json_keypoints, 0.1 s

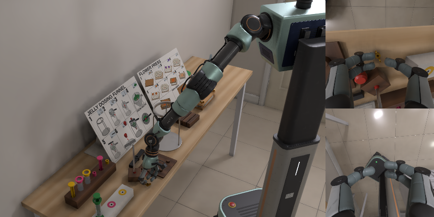R 271 -389 108, 1 2 -100, -76 -64 -2, 19, tips 0 -18 129, 12 17 130, -12 18 131. L -44 722 24, -13 18 -97, -58 78 22, 18, tips 0 18 130, 12 -17 131, -12 -17 130. Base. Camera -1192 1030 1229, 79 -26 -56, -31 -95 1
{"right": {"points": [268.8, -391.2, 227.7, 285.3, -376.8, 108.1, 255.8, -401.7, 107.3], "thumb": [0.0, -18.4, 129.2], "index": [11.5, 16.9, 130.2], "middle": [-11.5, 17.7, 130.6]}, "left": {"points": [-28.5, 700.3, 140.8, -55.3, 737.0, 28.1, -33.2, 707.1, 19.5], "thumb": [0.0, 18.2, 129.8], "index": [11.5, -17.0, 130.7], "middle": [-11.5, -17.0, 130.2]}, "base": [0.0, 0.0, 0.000]}

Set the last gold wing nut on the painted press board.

{"right": {"points": [269.3, -391.4, 227.5, 285.5, -377.0, 107.9, 256.0, -401.9, 107.2], "thumb": [0.0, -18.3, 129.2], "index": [11.5, 16.8, 130.2], "middle": [-11.5, 18.1, 130.5]}, "left": {"points": [-29.0, 699.5, 128.3, -55.9, 736.1, 15.6, -33.7, 705.8, 7.0], "thumb": [0.0, 19.0, 129.8], "index": [11.5, -16.9, 130.8], "middle": [-11.5, -17.1, 130.1]}}
